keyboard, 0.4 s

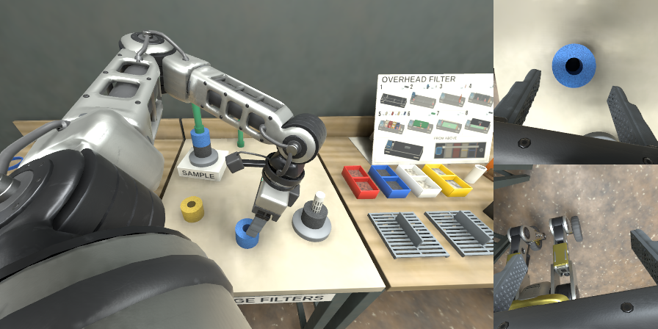R 371 155 -122, 0 100 0, 60 0 -80, 110. L 22 354 276, -28 96 7, 24 0 97, 72. Base. Head 53 38. Camera 1264, 0 62 79, 100 0 0

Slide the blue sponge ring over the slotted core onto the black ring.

L> a5 f17 x6
